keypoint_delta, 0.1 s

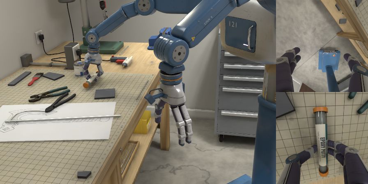R -282 647 1636, -14 99 5, -95 -15 28, 21, tips 0 -18 145, 12 20 146, -12 20 146. L 67 488 808, -2 100 1, -50 -1 87, 117, tips 0 68 146, 12 -66 147, -12 -66 147. Camera 680, -2 41 91, 100 6 0

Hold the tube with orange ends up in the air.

R494469485493497500522503496t500526487i500480492m500480492 L498501505497495492481505521t500491500i500511500m500511500
